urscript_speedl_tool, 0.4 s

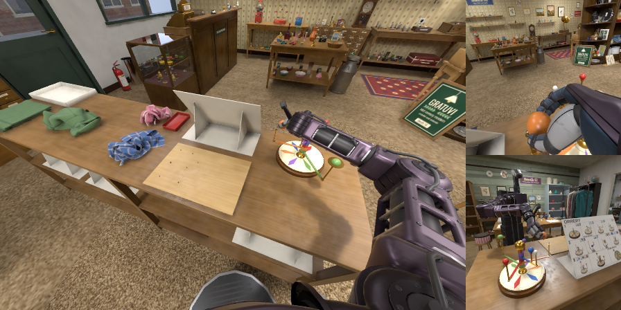R 214 393 544, -37 71 60, 85 0 52, 30, tips 13 17 104, 20 60 105, 6 60 105, -9 36 47, -18 35 43. Base. Head -10 47. Camera 591, 0 73 68, 100 0 0

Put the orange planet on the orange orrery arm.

speedl(in_tool([0.035, 0.000, 0.050, 0.00, 0.00, 0.00]), a=5)
rq_move(206)
set_thumb([0.000, 0.000, 0.000])
set_index([0.000, 0.000, 0.000])
set_middle([0.000, 0.000, 0.000])
set_ring([0.000, 0.000, 0.000])
set_little([0.000, 0.000, 0.000])
set_base([0.000, 0.000, 0.000])
set_head([0.00, 0.00])
